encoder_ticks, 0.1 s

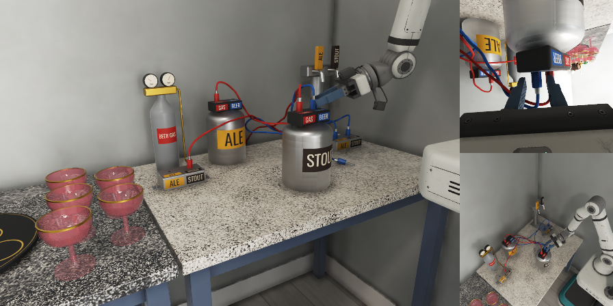R joints -1 30 138 -74 -62 13, 482 194 233, 33 85 -41, -93 36 0, 32. Torso joints 550. Camera -240 733 375, 89 -34 -31, -37 -93 -4
2041,2387,3616,1207,1344,2194,32,550

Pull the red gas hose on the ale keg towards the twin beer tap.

2099,2350,3640,1149,1339,2208,32,550
